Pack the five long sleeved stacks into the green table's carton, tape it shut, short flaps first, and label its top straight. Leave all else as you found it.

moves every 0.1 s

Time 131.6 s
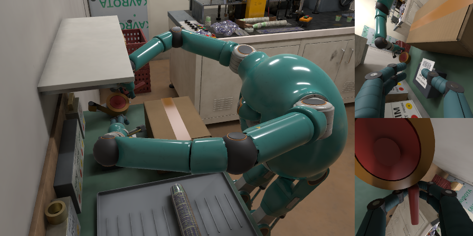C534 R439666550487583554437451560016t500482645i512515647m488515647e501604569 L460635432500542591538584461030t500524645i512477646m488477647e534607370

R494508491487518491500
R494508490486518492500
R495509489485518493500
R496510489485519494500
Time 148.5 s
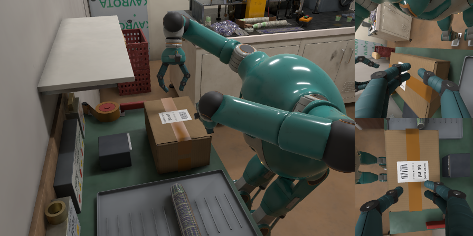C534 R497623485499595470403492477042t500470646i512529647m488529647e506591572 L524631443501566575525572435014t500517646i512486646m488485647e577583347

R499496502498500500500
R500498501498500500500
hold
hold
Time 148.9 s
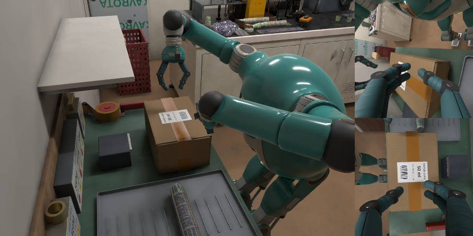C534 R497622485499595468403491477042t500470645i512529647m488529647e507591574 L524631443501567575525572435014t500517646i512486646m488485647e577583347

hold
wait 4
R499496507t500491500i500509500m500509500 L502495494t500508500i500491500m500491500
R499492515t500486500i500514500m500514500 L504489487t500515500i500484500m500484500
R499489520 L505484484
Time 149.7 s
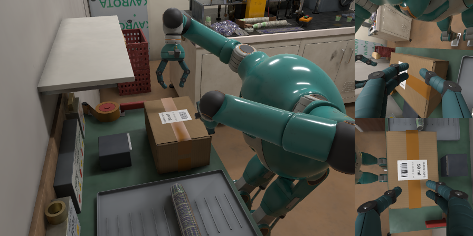C534 R497621487499595468403491477050t500466645i512533647m488533647e509591576 L524630441501567575525572435021t500520646i512482646m488482647e579583346

R499488522e514494515 L506483482
R498487523 L506483481
R498487522 L506484482
R498487522 L506484482
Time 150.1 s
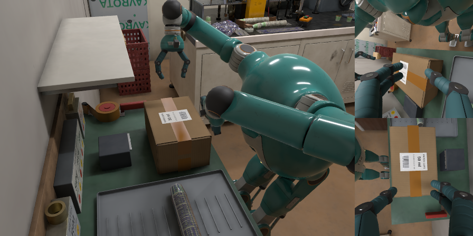C534 R496615498499595468403491477069t500456645i512543647m488543647e515589583 L527622432501566575525572435045t500531646i512470646m488470647e587584344

R498487522 L506484482
R499489519 L505486484
R499492515 L504489488
R499496508 L502494493
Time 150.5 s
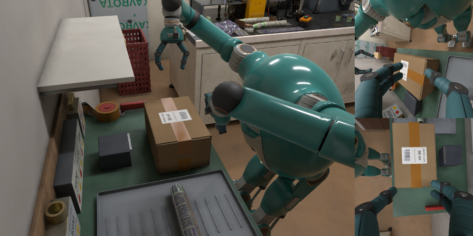C534 R496610506499595468403491477069t500456645i512543647m488543647e520589587 L530616426501566575524572435045t500531646i512470646m488470647e593585343

hold
R500500500
hold
hold
hold
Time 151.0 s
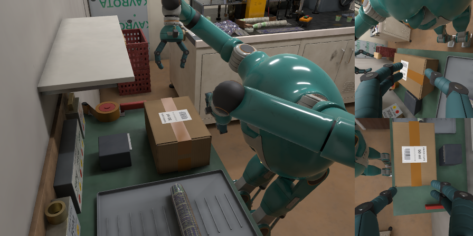C534 R496610507499595468403491477069t500456645i512543647m488543647e520589588 L530615425501567575525572435045t500531646i512470646m488470647e593585343

L500500500
L501499500
hold
hold
hold
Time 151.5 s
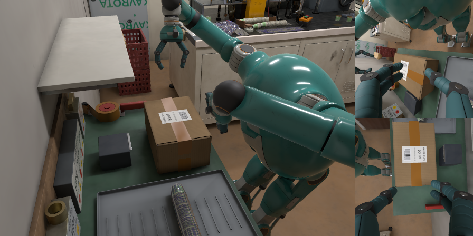C534 R496610507499595468403491477069t500456645i512543647m488543647e520589587 L530615425501567575525572435045t500531646i512470646m488470647e593585343

hold
hold
hold
hold
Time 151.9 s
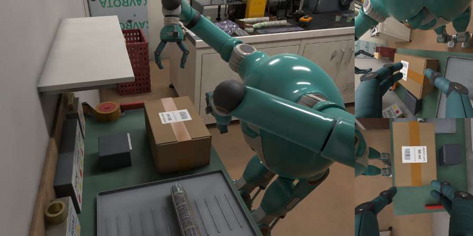C534 R496610507499595468403491477069t500456645i512543647m488543647e520589587 L530615425501566575525572435045t500531646i512470646m488470647e593585343

hold
hold
hold
hold
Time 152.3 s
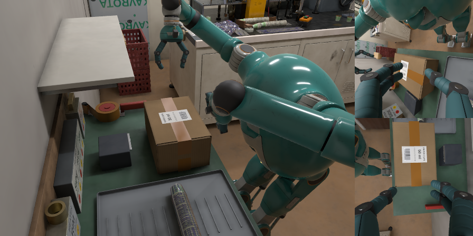C534 R496610507499595468403491477069t500456645i512543647m488543647e520589587 L530615425501566575525572435045t500531646i512470646m488470647e593585343

done
